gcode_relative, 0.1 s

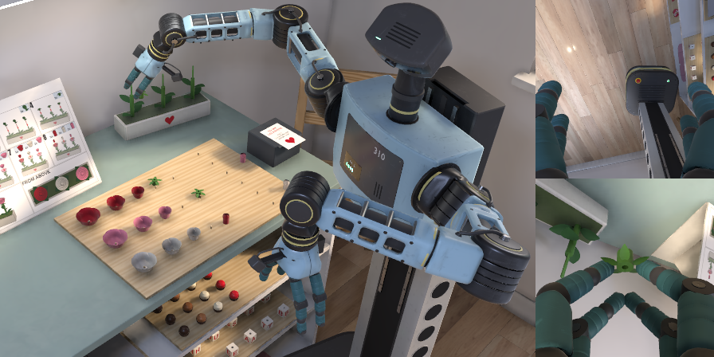R 389 -693 1012, 37 -33 -87, 68 74 1, 19, tips 19 -17 131, 19 18 132, -19 6 131, -19 -7 131. L 447 233 1110, 0 0 -100, 0 -100 0, 112, tips 19 66 131, 19 -66 131, -19 -66 131, -19 66 131. Base. Camera 960 917 2012, -43 -67 -61, -87 49 8

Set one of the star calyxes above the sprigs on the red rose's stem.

T1 G91 G1 X-3.4 Y-20.7 Z2.2 A0.0 B-0.1 C-3.9 S16.4
